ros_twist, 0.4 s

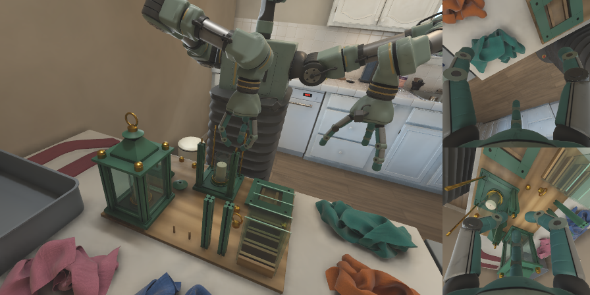R 425 60 238, 4 -2 -100, 100 -2 4, 35, tips 0 -25 147, 22 13 146, -22 13 147. L 335 374 262, 0 0 -100, 0 -100 0, 142, tips 0 82 147, 71 -41 147, -71 -41 147. Base. Camera 963 186 530, -83 -27 -50, -36 93 9

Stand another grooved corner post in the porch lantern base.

right_twist: {linear: {x: 0.221, y: 0.001, z: 0.013}, angular: {x: 0.05, y: 0.02, z: -0.86}}
right_gripper: {position: 0.035}
right_thumb: {thumb_x: 0.000, thumb_y: 0.000, thumb_z: 0.000}
right_index: {index_x: 0.000, index_y: 0.000, index_z: 0.000}
right_middle: {middle_x: 0.000, middle_y: 0.000, middle_z: 0.000}
left_twist: {linear: {x: 0.001, y: 0.000, z: 0.000}, angular: {x: 0.00, y: 0.00, z: 0.00}}
left_gripper: {position: 0.142}
left_thumb: {thumb_x: 0.000, thumb_y: 0.000, thumb_z: 0.000}
left_index: {index_x: 0.000, index_y: 0.000, index_z: 0.000}
left_middle: {middle_x: 0.000, middle_y: 0.000, middle_z: 0.000}
cmd_vel: {linear: {x: 0.000, y: 0.000}, angular: {z: 0.000}}
